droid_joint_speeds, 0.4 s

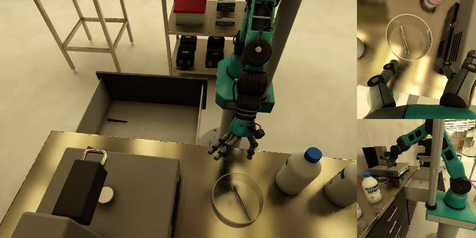R joints -85 24 98 0 19 59, 74 606 441, 5 61 -79, 89 33 31, 69, tips 0 -43 122, 19 86 109, 0 41 123, -19 86 109. Camera 177 962 1103, 12 -58 -80, -99 -14 -5

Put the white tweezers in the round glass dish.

done
